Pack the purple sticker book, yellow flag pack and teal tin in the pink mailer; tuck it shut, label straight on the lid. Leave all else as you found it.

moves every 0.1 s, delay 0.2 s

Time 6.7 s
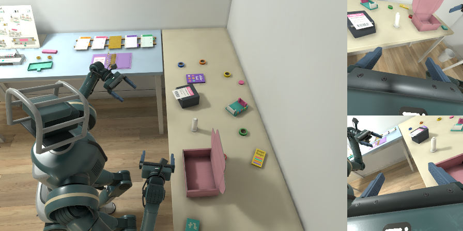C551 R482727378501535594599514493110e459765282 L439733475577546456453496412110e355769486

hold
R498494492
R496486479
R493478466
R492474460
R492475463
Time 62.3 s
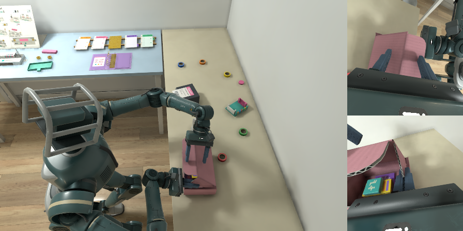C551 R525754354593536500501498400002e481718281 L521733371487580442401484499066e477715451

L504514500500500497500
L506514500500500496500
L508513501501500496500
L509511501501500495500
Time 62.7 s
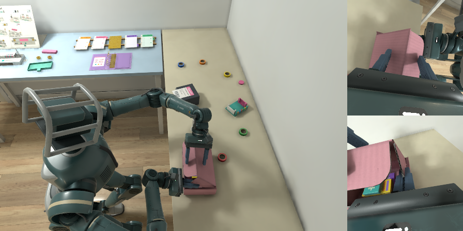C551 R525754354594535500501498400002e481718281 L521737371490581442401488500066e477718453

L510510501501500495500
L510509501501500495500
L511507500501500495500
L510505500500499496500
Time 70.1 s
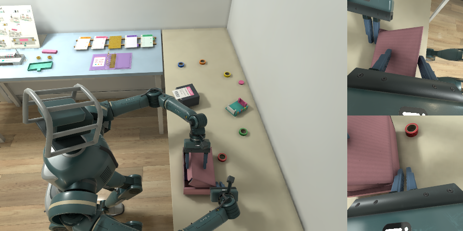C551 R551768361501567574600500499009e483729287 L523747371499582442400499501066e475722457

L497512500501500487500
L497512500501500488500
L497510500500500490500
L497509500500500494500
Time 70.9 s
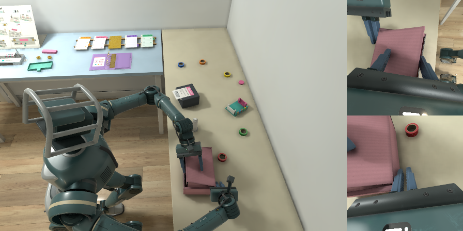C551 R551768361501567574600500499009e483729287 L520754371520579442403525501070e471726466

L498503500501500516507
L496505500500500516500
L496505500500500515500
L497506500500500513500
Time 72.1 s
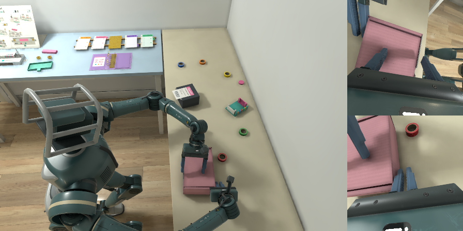C551 R550768361501567574600500499009e483729287 L519757371490581442401488501086e475728457

R510460501499500500500 L493477527505497495462
R501454501 L489488544508494491500
R494451501498501500500 L488496554510493489500
R491453500497501500500e497471494 L488498556511493488500
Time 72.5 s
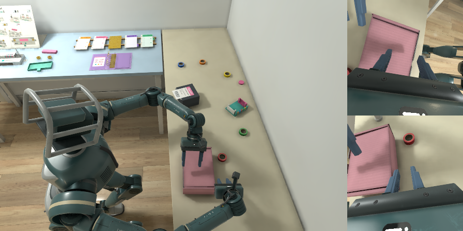C551 R554756361501567574600500499028e485725291 L517751379495584446400492497060e473724461

R490462499497500500500e495473494 L488498555511493488500
R491474499497500500500e497482496 L487498554510493489500
R494487499 L488498554510493489500
L488498555510493489500
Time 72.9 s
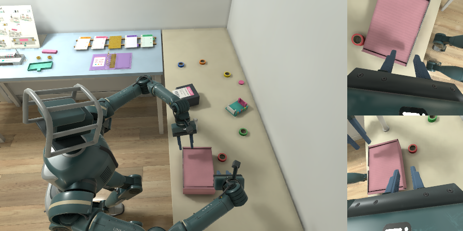C551 R550739361501570571600500499028e484713289 L513750402516590459402511487045e461720479

L487498555510494489500
L487497555510494488500
L487496554510493488500
L488497554510493489500
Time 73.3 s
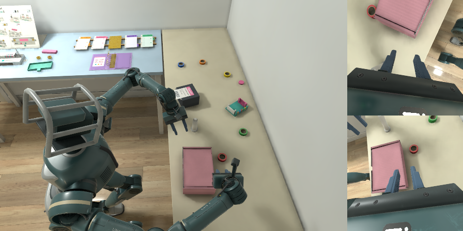C551 R549736361501571571600500498028e483711288 L508749425534590474407530480045e445719493

L488497555511493489500
L487496555511493489500
L486495555510493488500
L487496555510493488500
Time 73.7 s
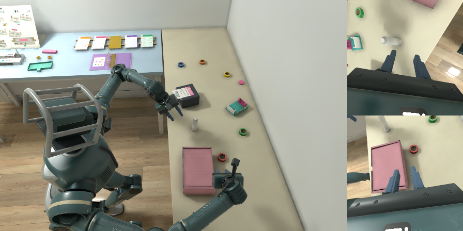C551 R549737361501571571600500498028e483711288 L503747448552585491416549477045e425720502

L487496555510493489500
L486495555510493489500
L486495554510493488500e450502495
L487495552510493489500e454503493
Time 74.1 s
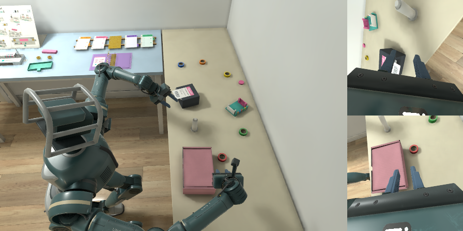C551 R549737361501571571600500498028e483711288 L497745471565575509428565477045e402720506

L489495544508494491500e463502492
L491496534506496493500e474499492
L495499518503498496500e485502496
Le495501498
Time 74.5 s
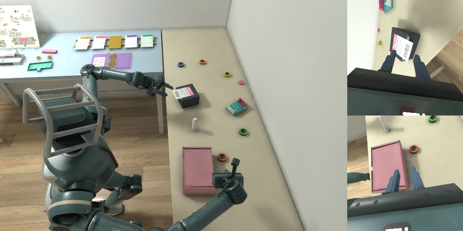C551 R549736361501571571600500498028e483711288 L492743491574563524441578480045e383720503

hold
hold
hold
L500500500
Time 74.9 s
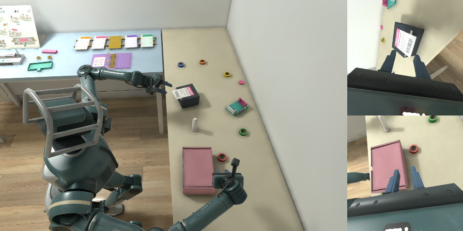C551 R549737361501571571600500498028e483712288 L492743494576560525443580481045e379721502

L504506501
L510516503
L516523504
L518524505
L518520505
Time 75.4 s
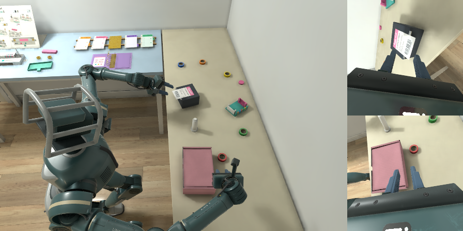C551 R549736361501571571600500498028e483712288 L494747495576560525443580481045e381720502

L516517506
L512510505500499500460
L507503503500499500460
L504497500500500500460
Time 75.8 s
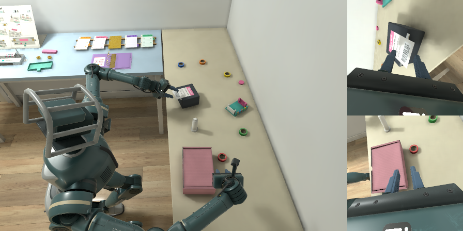C551 R549737361501571571600500498028e483712288 L502755497575561525443580481044e388720504

L502495501
L502495501
L504497502
L504499502
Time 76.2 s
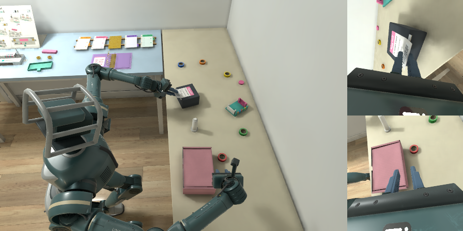C551 R549736361501571571600500498028e483712288 L503754497575560526443580480009e390720504

hold
hold
L499494500
L495485498
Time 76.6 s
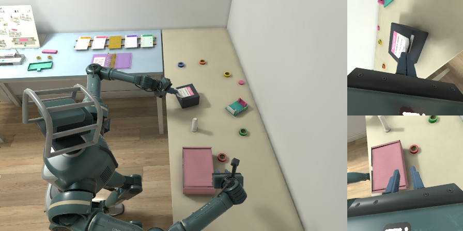C551 R549736361501571571600500498028e483712288 L503753497575561526443579480000e390721504

L490474496
L486467495
L485459492
L486454486501501501500
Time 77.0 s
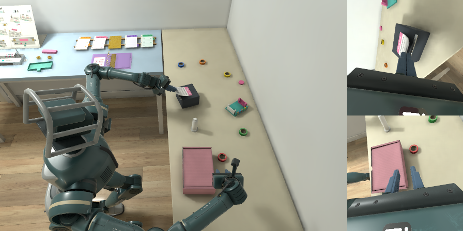C551 R549736361501571571600500498028e483712288 L500745496575560526443580480000e388720504

L495463470503504502500
L507478454505506503500
L514489445506507503500
L516492443506507502500
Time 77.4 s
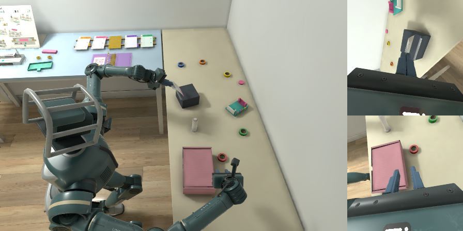C551 R549736361501571571600500498028e483712288 L497730488575561525441579485000e389720504

L516494444505506501500e557494498
L516496442504506501500e560490493
L516497442503506501500
L516498443503506500500
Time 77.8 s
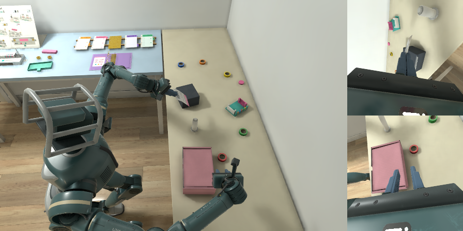C551 R549736361501571571600500498028e483711288 L503726464576561523438578497000e411719505

L516499444502506499500
L516501443501506499500
L516503442499505499500e551491470
L516504441498505499500
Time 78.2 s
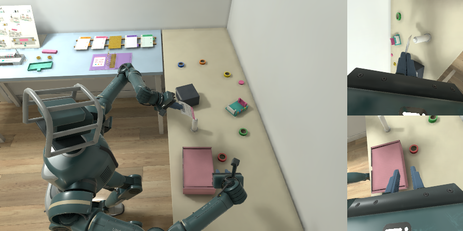C551 R549737361501571571600500498028e483711288 L509725440578560518438578505000e436715498

L515505443497505499500
L515506443497505499500
L515508442496504499500
L515509443495504499500
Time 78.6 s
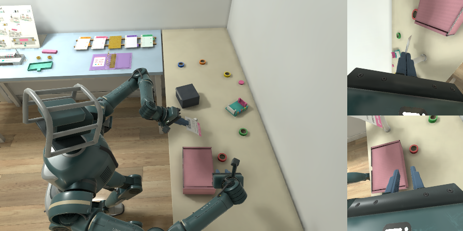C551 R549737361501571571600500498028e483711288 L515727416579560511439579507000e456712484

L515511442494504500500
L515511445494503500500
L512510453494502500500
L509508466495502500500
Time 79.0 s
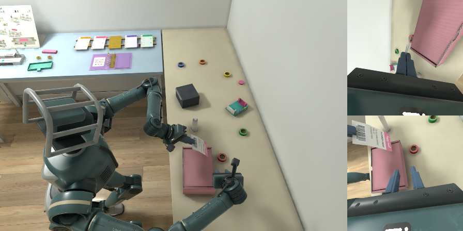C551 R549737361501571571600500498028e483711288 L521731392580560503440580504000e470713466

L505504482
hold
L500500499
hold
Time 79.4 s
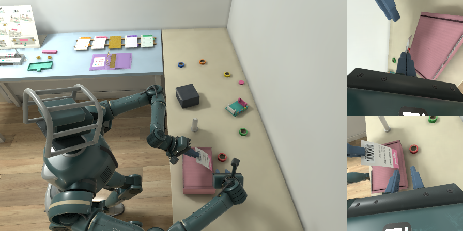C551 R549737361501571571600500498028e483711288 L524734380580560499440580501000e476715454

R499501500 L500502500
R490507500500501500500 L499511500
R480514501499501501500 L497521501500501500500
R471520501499501501500 L493525501
R468521502500501500500 L490523500
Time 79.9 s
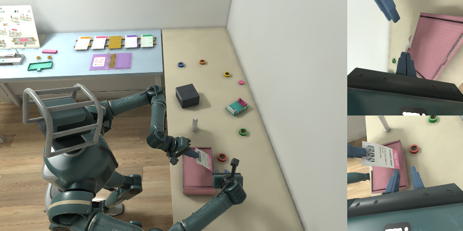C551 R548737361501571571600500498028e482712286 L524736380580560498440580501000e476716454

R471518502501501499500 L488522500
R479513501501501499500 L489521500
R489507501 L491520501
L493519500
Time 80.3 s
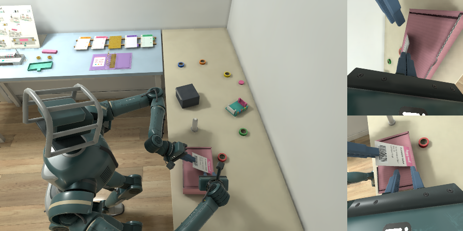C551 R536746362503571570600500496028e478715275 L520745380580560497440580502000e476721455

L495518500
L498515500
L500509500
hold
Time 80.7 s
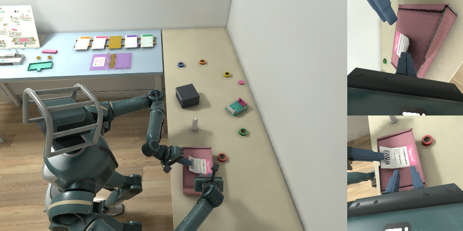C551 R533747363503571571600500496028e476716273 L517753380580560498440580502000e475725456

hold
R501505512
R501510525
R500513535
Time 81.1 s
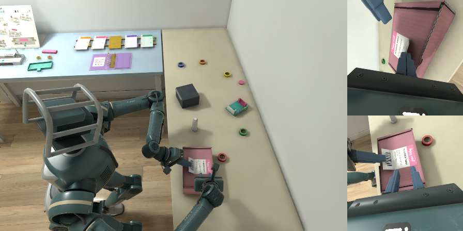C551 R533747363503571571600500496028e476716273 L517756380580560498440580502000e475726456

R500514537
R500515532
R501514522e507502517
R500515511
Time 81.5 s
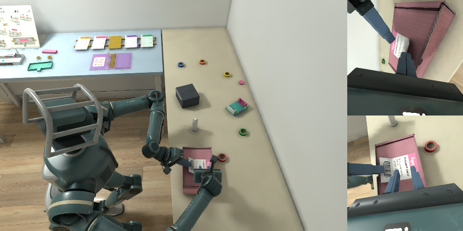C551 R534752375503571570600500496028e481718282 L517756380580560498440580502000e475726456

R500514504 L500499500500500500511
R500509500 L500498500
R500508500 L499497500
L493493500
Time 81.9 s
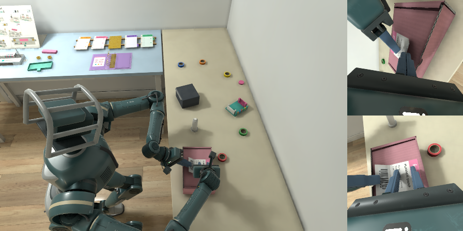C551 R534757381504570571600499496028e483719286 L517756380580560498440580502003e475726456

L488489501500500500540
L486487508500500501540
R499507500 L488487518500500502540
R497500500 L490486530500500502540
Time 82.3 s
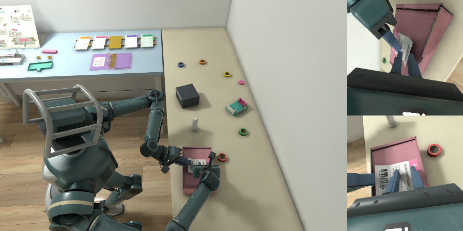C551 R534757381504570571600499496028e483719285 L514753380580560497440580502020e475725456

R493493500 L493487540500500503540
R482492501 L493487545500500503540
R473494500 L493486544500500503534
R477505499 L494489535501500503500e474492532
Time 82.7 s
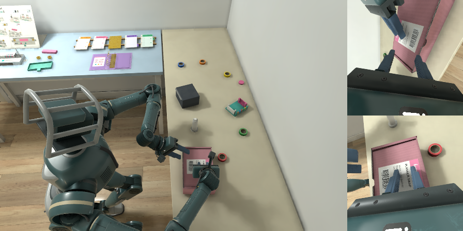C551 R533757381503571571600500496028e483718285 L510747391578563497437578502056e470722467

R488511500 L496492527e479492522
R497512500 L498496514500500501500
R499509500
L501500501
